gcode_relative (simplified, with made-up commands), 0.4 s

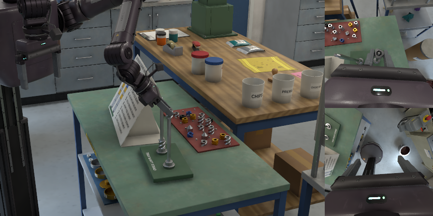R 396 -200 468, 0 0 -100, 0 -100 0, 110. L 541 229 249, 50 45 -74, 67 -74 0, 26. Base. Camera 1398 -1026 924, -53 75 -40, 82 58 0

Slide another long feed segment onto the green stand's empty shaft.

T1 G91 G1 X0.2 Y-0.3 Z-0.1
T2 G91 G1 X-0.1 Y-0.2 Z-65.2 A0.0 B0.0 C0.0 S16.1
